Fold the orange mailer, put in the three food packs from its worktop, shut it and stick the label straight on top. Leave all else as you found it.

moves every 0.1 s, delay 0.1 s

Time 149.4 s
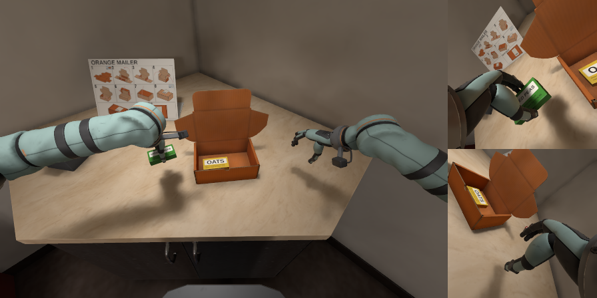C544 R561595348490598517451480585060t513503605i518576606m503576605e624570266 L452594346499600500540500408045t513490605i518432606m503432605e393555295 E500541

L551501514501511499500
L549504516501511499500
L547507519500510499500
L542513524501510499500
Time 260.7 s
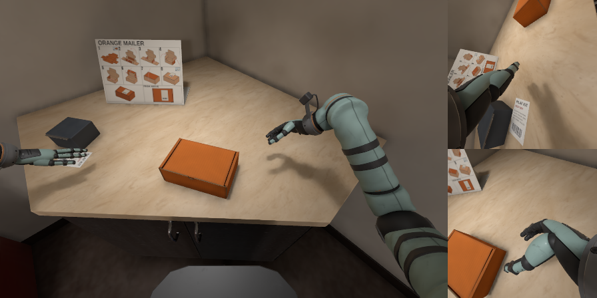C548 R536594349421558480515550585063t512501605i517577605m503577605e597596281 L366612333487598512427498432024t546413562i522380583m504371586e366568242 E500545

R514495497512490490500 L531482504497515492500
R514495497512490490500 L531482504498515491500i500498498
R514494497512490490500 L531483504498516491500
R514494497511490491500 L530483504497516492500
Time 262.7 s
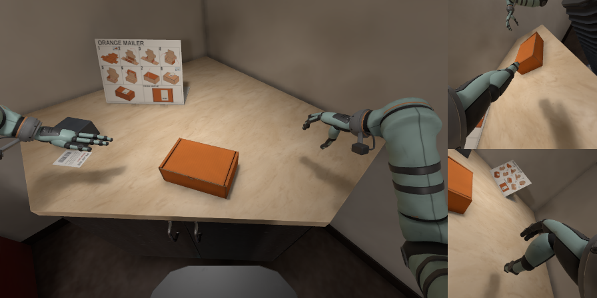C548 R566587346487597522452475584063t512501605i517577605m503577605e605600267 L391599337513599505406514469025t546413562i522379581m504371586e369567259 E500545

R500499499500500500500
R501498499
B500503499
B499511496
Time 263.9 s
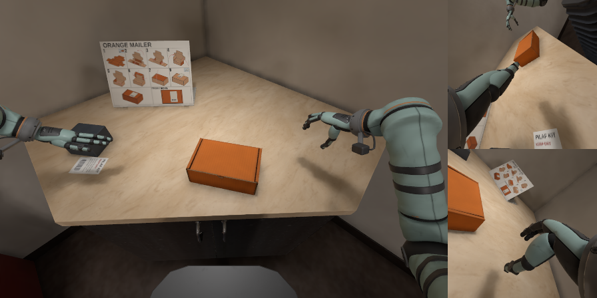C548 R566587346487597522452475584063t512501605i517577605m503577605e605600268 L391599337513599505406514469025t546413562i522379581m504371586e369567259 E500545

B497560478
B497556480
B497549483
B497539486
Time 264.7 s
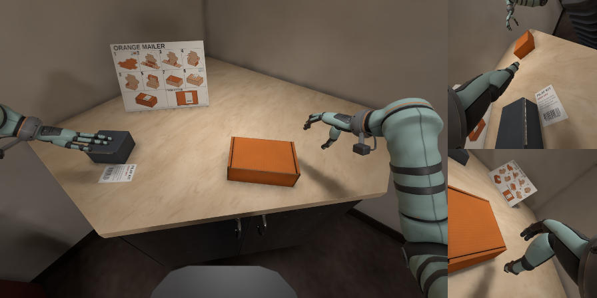C548 R567587346487597522452475584063t512501605i517577605m503577605e607600267 L392599337514599505406514469025t546413562i522379581m504371586e371567259 E500545

hold
hold
hold
hold
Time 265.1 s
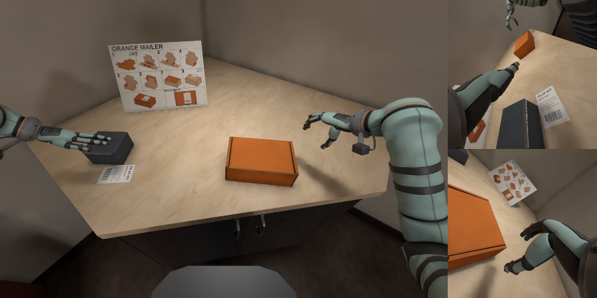C548 R566588346487597522452475584063t512501605i517577605m503577605e604600267 L391599337513599505406514469025t546413562i522379581m504371586e368567259 E500545

hold
hold
hold
Lt501500500i500500499
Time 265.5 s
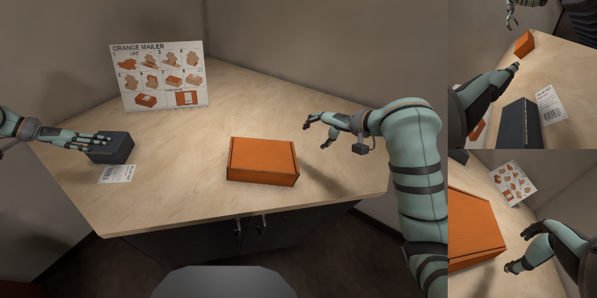C548 R566587346487597522452475584063t512501605i517577605m503577605e605600267 L391599337513599505406514469025t546413562i522379581m504371586e370567259 E500545

Lt511508505i498504505m500508508
Lt520530519i495514513m499543520
Lt509555533i492524518m500579504
Lt479573537i493526516m502578470
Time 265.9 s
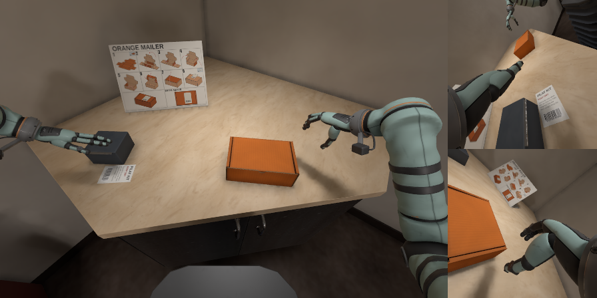C548 R566587346487597522452475584063t512501605i517577605m503577605e605600267 L391599337513599505406514469024t557422568i520384587m503385597e369567259 E500545

Lt454570524i496519510m502547460
hold
Lt475525499
Lm500500495
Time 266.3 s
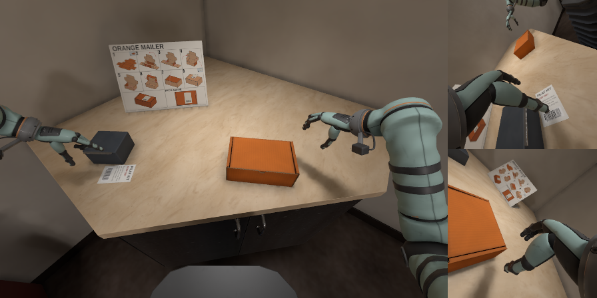C548 R566587346487597522452475584063t512501605i517577605m503577605e605600267 L391599337513599505406514469054t522504605i513411604m505463566e369567259 E500545

Lt493500500i500504501
L500505499t495493499i500511497
L500515499t496489496i499516490
L500521499t499488489i500514487
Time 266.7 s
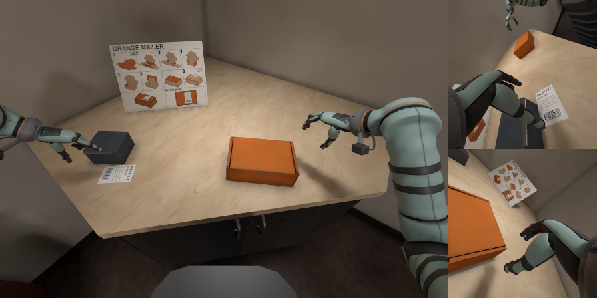C548 R566587346487597522452475584063t512501605i517577605m503577605e605600267 L391600337513599505406514469054t514506604i513417605m505463563e370568259 E500545

L500521499t500489487i500503494
L500521499t500495493i500502496
L501521499t499497497i500500499
L501518499t500493500i501509497m500500499
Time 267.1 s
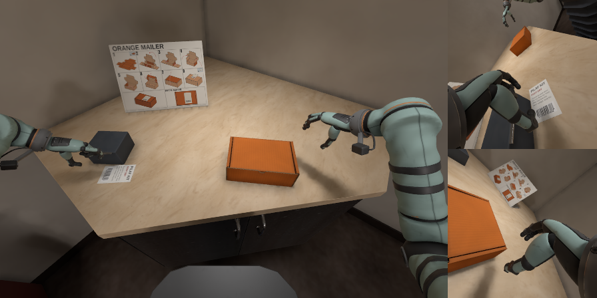C548 R566587346487597522452475584063t512501605i517577605m503577605e605600267 L390610337513599504406514469033t513492593i513429594m505463562e371573259 E500545

L501514499t500499498i500501499m501500500
L501513499t500496499i500504499m500500499
L501513499t500502498i500497500m500500501
L501513499i500498500
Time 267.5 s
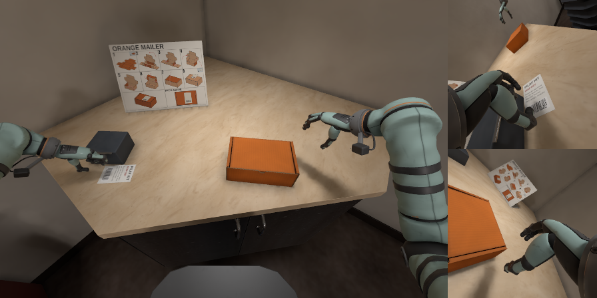C548 R566587346487597522452475584063t512501605i517577605m503577605e605600267 L391618337513599504406514469028t513489592i513434591m505463562e373577259 E500545

L501513500
L501512500
L502512499
L501508499
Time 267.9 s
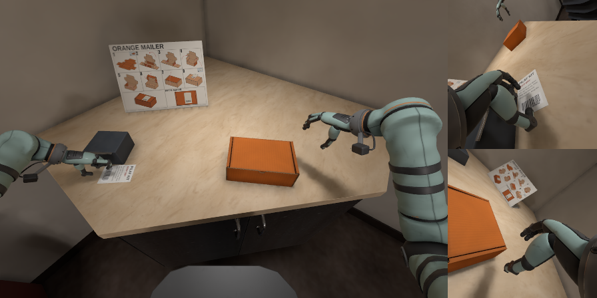C548 R566587346487597522452475584063t512501605i517577605m503577605e605600267 L391625337513599504406514469030t513490591i513432591m505463563e375580260 E500545

hold
hold
L501501499
L501505499
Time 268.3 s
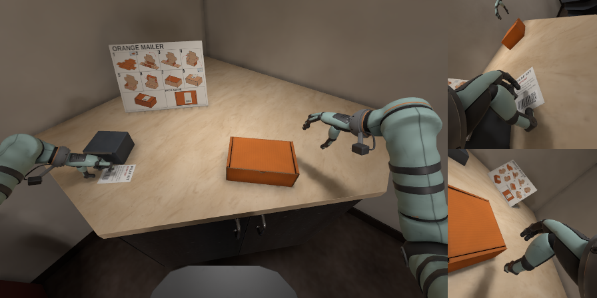C548 R566587346487597522452475584063t512501605i517577605m503577605e605600267 L391627337513599505406514469030t513490591i513432591m505463563e375582260 E500545

L502507500
L502506500
L503502500
L505500500
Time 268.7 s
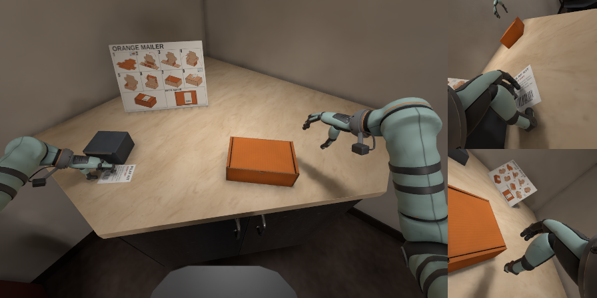C548 R566587346487597522452475584063t512501605i517577605m503577605e605600268 L391630338513599505406514469030t513490591i513432591m505463563e376583261 E500545

L506500501
L505500501
L504500501
hold
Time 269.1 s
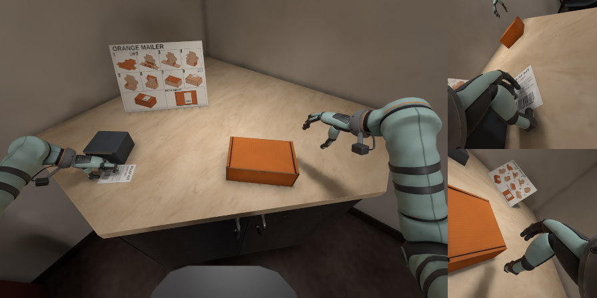C548 R566587346487597522452475584063t512501605i517577605m503577605e605600268 L393630338513599505406514469031t513491591i513432591m505463563e377583261 E500545

Lt499499500
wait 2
L503501499t499498500
L504501500
L505501500t499498499
L506501500t498497499
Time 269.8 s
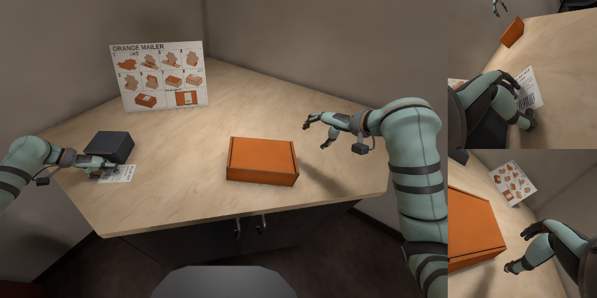C548 R566587346487597522452475584063t512501605i517577605m503577605e605600268 L393630339513599505406513469031t513491591i513432591m505463563e377583262 E500545

L507501500
L508501500
Lt499496499
L507501501
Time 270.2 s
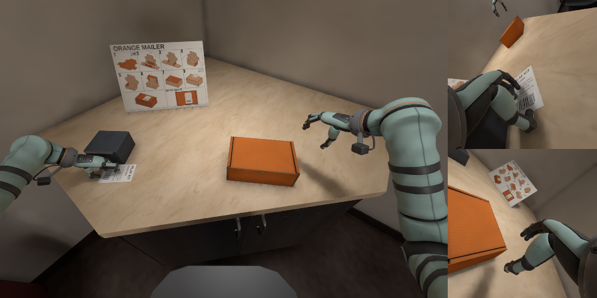C548 R566587346487597522452475584063t512501605i517577605m503577605e605600268 L394630339512599505406513469032t512492591i513432591m505463563e377584262 E500545

Lt500495499
hold
Lt500494499
L507500500t499493498
L507499500
L506499500
L506498500t499492498
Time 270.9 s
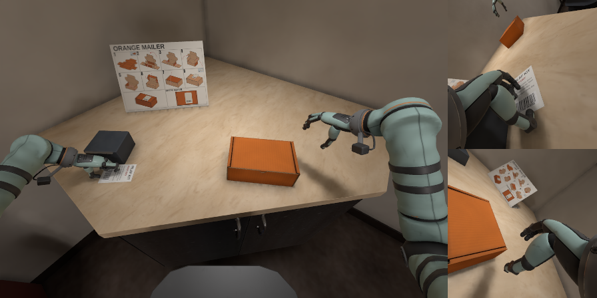C548 R567587346487597522452475584063t512501605i517577605m503577605e606600268 L394630339512599504406513469032t513492592i513432591m505463563e378583261 E500545

L507497501t499493497
L506496501
L501495499t501502500
L499495498t501505501
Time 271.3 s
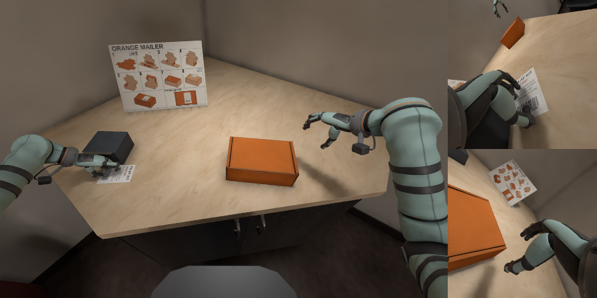C548 R566588346487597522452475584063t512501605i517577605m503577605e604600267 L395629339513599504406514469025t512485589i513432591m505463563e376583261 E500545

hold
Lt500503501
hold
hold
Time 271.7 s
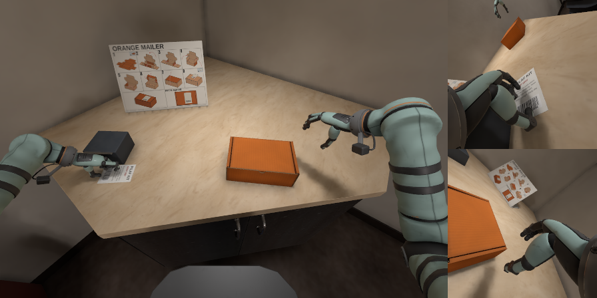C548 R566587346487597522452475584063t512501605i517577605m503577605e605600268 L395628339513599505406514469030t513490591i513432591m505463563e377583261 E500545

L497491495501500496500
L493485491503500491500
L492483490503500490500
L492483490503500490500
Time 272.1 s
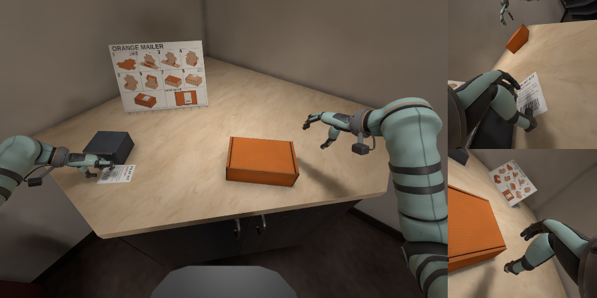C548 R566587346487597522452475584063t512501605i517577605m503577605e604600267 L393624336522597507407523470030t513490591i513432591m505463563e375583259 E500545

L492483490503500490500
L492484491503500491500
L496489495502500494500
hold
